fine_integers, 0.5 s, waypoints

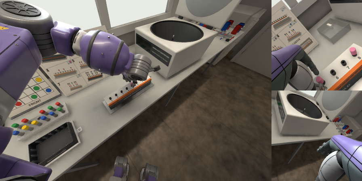R 358 -352 1114, 0 0 -100, 100 0 0, 96, tips 15 -12 123, 21 106 124, 4 106 125, -13 107 122. L 500 109 853, 1 1 -100, -76 -65 -1, 12, tips 15 -27 125, 15 -67 126, 7 -43 74, -10 -40 66. Base. Head 12 54. Camera 173 15 1250, 57 12 -81, 21 -98 0
35811,-35183,111401,-22220,-22207,1,9600,1494,-1207,12305,2111,10568,12423,395,10634,12531,-1254,10671,12162,50019,10894,85290,-28423,13119,-158,1249,1488,-2731,12454,1506,-6657,12578,668,-4303,7397,-991,-4021,6570,0,0,0,2079,9483

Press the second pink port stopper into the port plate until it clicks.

35799,-35183,111407,-22223,-22208,7,9600,1492,-1200,12307,2112,10562,12425,393,10631,12533,-1256,10666,12164,51507,12131,86394,-28469,13139,-54,1286,1504,-2676,12452,1498,-6642,12573,662,-4322,7450,-991,-4010,6533,14,-11,0,2108,9470
